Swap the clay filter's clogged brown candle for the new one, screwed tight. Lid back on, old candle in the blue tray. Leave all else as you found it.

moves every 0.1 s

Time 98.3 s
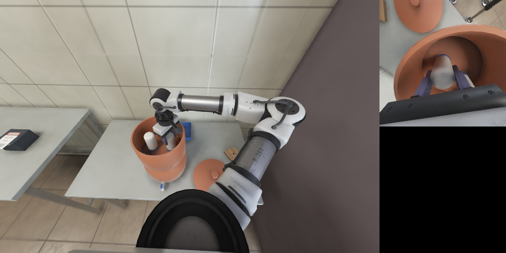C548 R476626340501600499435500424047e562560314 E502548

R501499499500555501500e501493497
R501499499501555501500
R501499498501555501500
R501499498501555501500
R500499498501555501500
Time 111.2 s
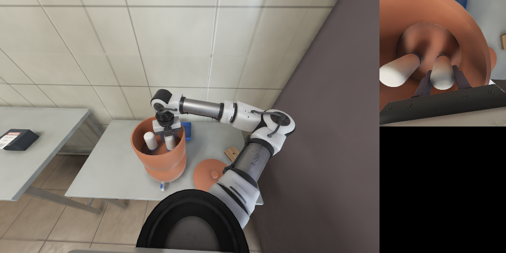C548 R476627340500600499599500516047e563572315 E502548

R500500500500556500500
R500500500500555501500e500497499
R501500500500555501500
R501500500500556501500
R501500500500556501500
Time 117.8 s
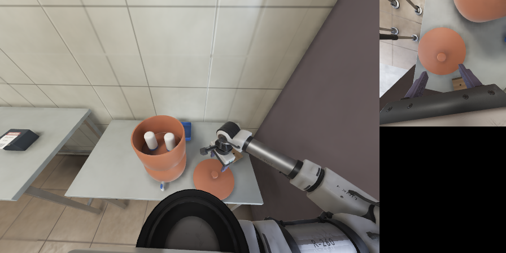C548 R534649321500600500453500588075e592576252 E502548

R505553498
R503544499
R501531500
R500516500
hold
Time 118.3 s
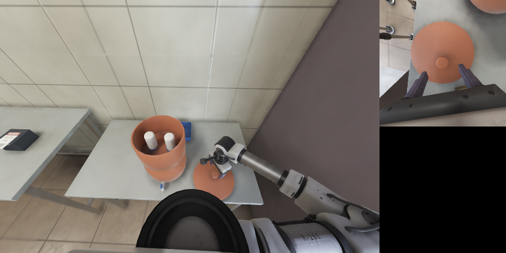C548 R535666321500600500453500588075e591586253 E502548

R500500500
hold
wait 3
R500513499
R500527499
R501533499
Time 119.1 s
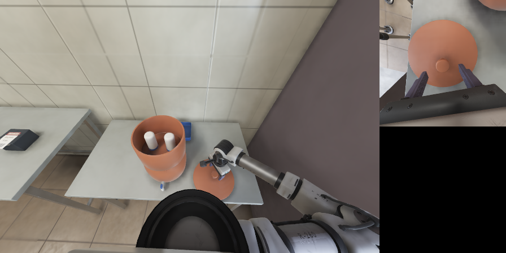C548 R535674320500600500454500589075e591589253 E502548

R501532500
R500528500
R500523500
R500514500
hold
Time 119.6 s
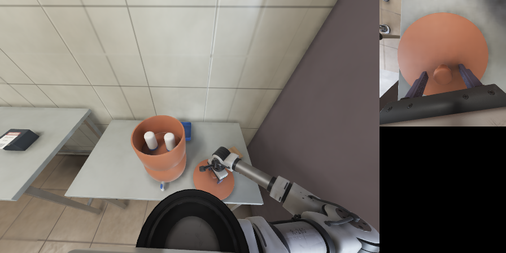C548 R535685320500600500454500589075e590596254 E502548

hold
R501499500500500500460
R501500500500500500460
R500500500500500500460
hold
hold
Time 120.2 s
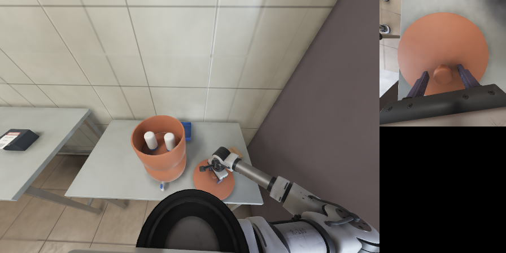C548 R535685320500600500454500589070e590596254 E502548

R500500500500500500460
R500500500500500500460
R500500500500500500490
R500500500500500500490
R500500500500500500490
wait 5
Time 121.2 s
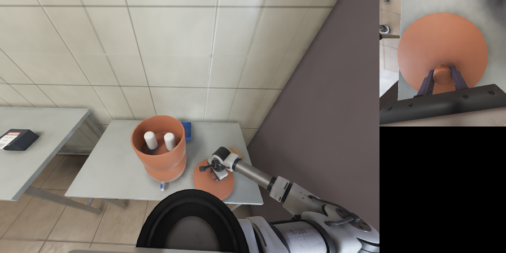C548 R535685320500600500453500589039e590596254 E502548

R500489500500499500500e501496497
R500475500500497500500e502488497
R500458500500492499500e504476499
R499446500500488499500e506467497
R499441500500486500500e505461496
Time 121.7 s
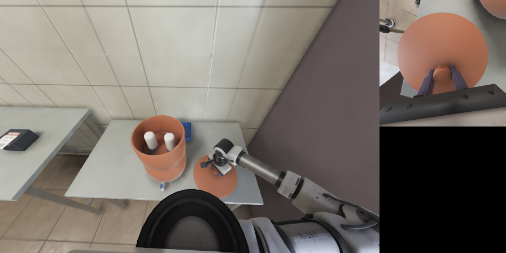C548 R535670320500600499444501583039e591588253 E502548

R499441501501486500500
R500441501501485500500
R500441500500485500500
R500441500500485500500
R499441500500485500500
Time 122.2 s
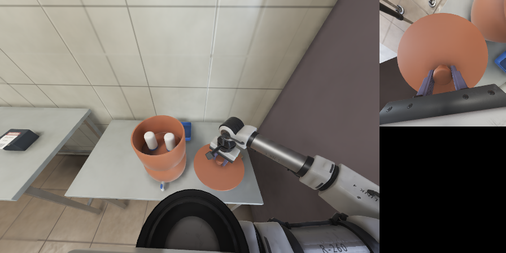C548 R535636320500600500422500562039e591568250 E502548

R499441501500485500500e497476495
R499441501501486500500
R499442501501486500500
R497442501500485500500
R486446505500485500500
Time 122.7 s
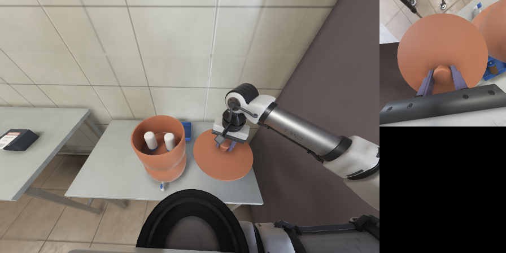C548 R533606320500600499407500538039e589555249 E502548

R473453509501486500500
R460466513501486500500
R451479516500485500500
R446491517500485500500
R445498517500485500500
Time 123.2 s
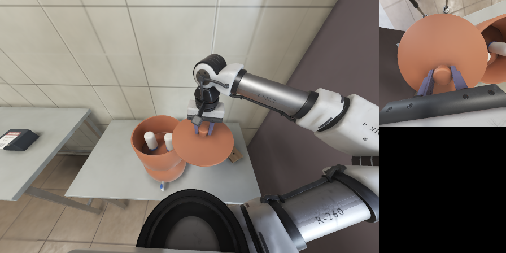C548 R510594328500600500401500511039e583544270 E502548

R446501516500485500500
R446502516501485500500e475506560
R446504516501486500500e472516563
R445505517500486501500
R446505517500485501500
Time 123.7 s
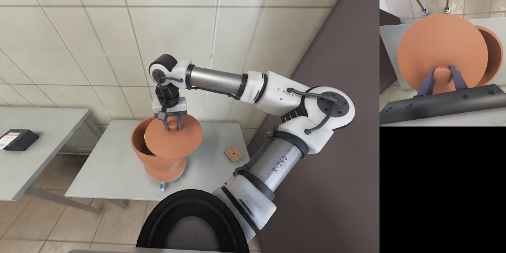C548 R480598336500600499401500483039e567546302 E502548

R448505515501486500500
R458505512501489500500
R470506509500492501500
R486507506500495501500
R496508502
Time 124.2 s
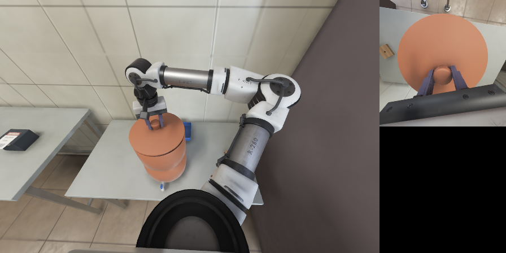C548 R464603341500600500406500467039e552547317 E502548

R501509500
R501508500
hold
R500500500
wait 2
R500503500500500500536
hold
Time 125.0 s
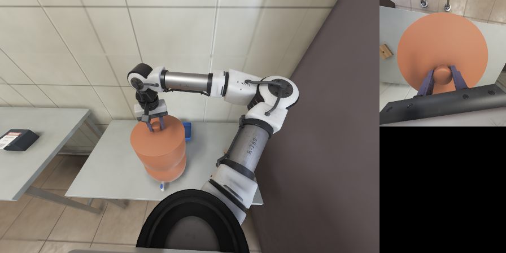C548 R464606341500600500405500467039e552548318 E502548

hold
R500502500
hold
hold
R500494500500500500515
